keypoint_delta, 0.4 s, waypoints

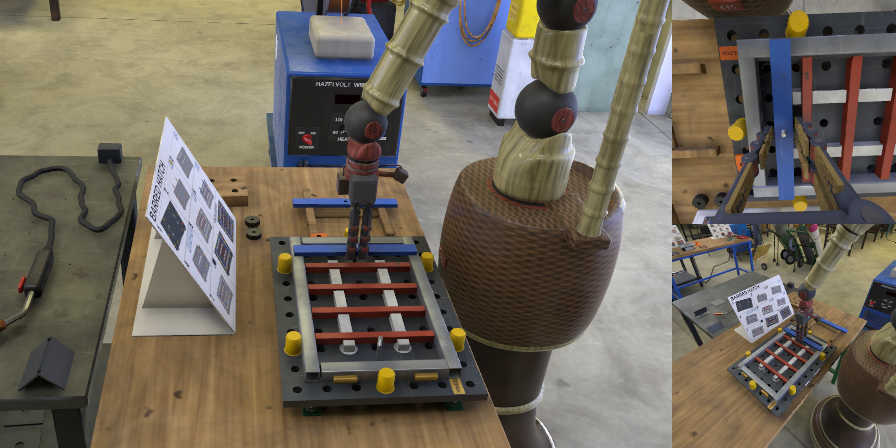R 101 843 1305, 1 100 -1, 12 -1 -99, 36. Base. Camera 933, 4 52 85, 100 -7 0

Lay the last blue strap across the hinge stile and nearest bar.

R499467522499500507501500493 B500500500
